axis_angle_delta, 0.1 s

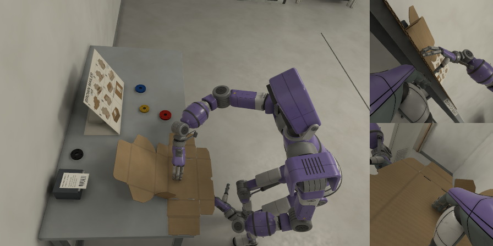R 550 -40 796, 1 1 -100, 3 100 1, 96, tips 15 -12 123, 21 106 124, 4 107 125, -13 107 121. L 344 25 742, -2 -99 12, -99 0 -14, 96, tips 15 12 123, 22 -105 124, 4 -106 125, -12 -107 122. Base. Camera 684 690 2054, -11 -63 -77, -99 4 11

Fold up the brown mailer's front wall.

right position: 0.1 -0.2 -1.3; rotation: -0.94 0.24 -0.25 3.2; thumb: 0.0 0.0 0.0; index: 0.0 0.0 0.0; middle: -0.5 -0.2 0.2; ring: -0.1 -0.1 0.0
left position: 0.1 0.1 -0.1; rotation: 0.17 0.90 0.39 0.2; gripper: 9.6; thumb: 0.0 0.0 0.0; index: 0.0 0.0 0.1; middle: 0.0 0.0 0.0; ring: 0.0 -0.1 0.0
base: 0.0 0.0 0.0
